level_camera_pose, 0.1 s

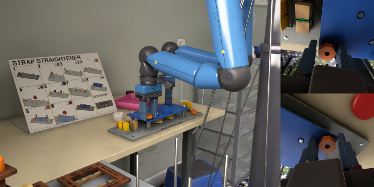R 128 348 1306, 0 100 0, 7 0 100, 39. L 32 349 1084, 0 100 0, 74 0 67, 39. Base. Camera 404, 0 24 97, 100 0 0
R532587577500600500507500600039 L508587521500600500574500567039 B500500500

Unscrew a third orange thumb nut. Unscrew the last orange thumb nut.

R532587576500600500553500585039 L508587521500600500597500525039
